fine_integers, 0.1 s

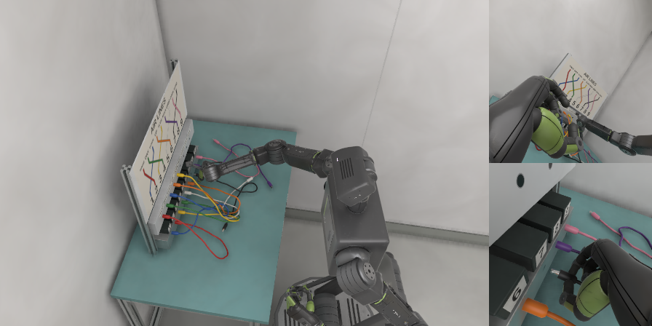R 606 -469 37, 40 -6 -92, -19 -98 -1, 2, tips 19 34 106, 18 57 108, 6 45 62, -10 43 56, -23 42 51. L 210 180 249, 8 -99 9, -87 -11 -49, 17, tips 17 -25 106, 17 -69 108, 6 -44 75, -10 -40 66, -21 -39 59. Base. Camera 370 875 1746, 1 -64 -77, -100 0 -2
60584,-46860,3711,30346,-2901,6380,244,1879,3372,10625,1848,5715,10773,637,4517,6239,-1012,4295,5563,-2266,4174,5061,20974,18016,24932,9460,-14746,16859,1684,1669,-2453,10600,1696,-6897,10780,638,-4377,7451,-977,-4006,6583,-2139,-3910,5934,0,0,0

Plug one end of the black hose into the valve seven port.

61119,-46890,3759,30493,-2931,5969,0,1957,4460,10085,2144,4531,10055,639,4515,6248,-1048,4381,5487,-2232,4174,5065,21007,18034,24924,9457,-14734,16860,1701,1664,-2436,10606,1661,-6901,10780,636,-4386,7480,-979,-4011,6587,-2089,-3897,5870,3,0,0
